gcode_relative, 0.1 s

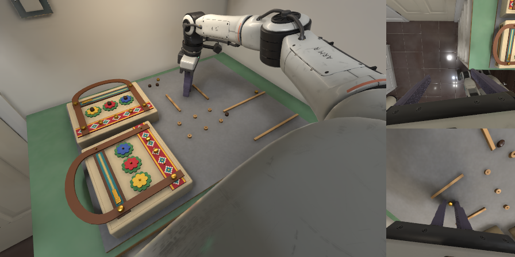R 611 -446 23, 10 7 -99, -59 81 0, 26. L 380 300 247, 0 0 -100, 0 -100 0, 128. Base. Head -41 48. Camera 129 -52 488, 50 -44 -75, -66 -75 0

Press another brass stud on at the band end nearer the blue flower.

T1 G91 G1 X0.0 Y0.0 Z0.0 A0.0 B0.0 C0.0 S0.0
